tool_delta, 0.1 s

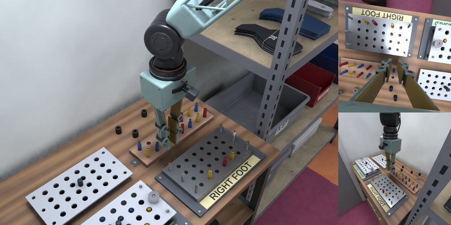R 10 734 689, 3 100 0, -71 2 -70, 20. Base. Camera 1688, 1 68 74, 100 -1 0

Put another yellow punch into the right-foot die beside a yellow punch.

R467531513498497500501 B500500500
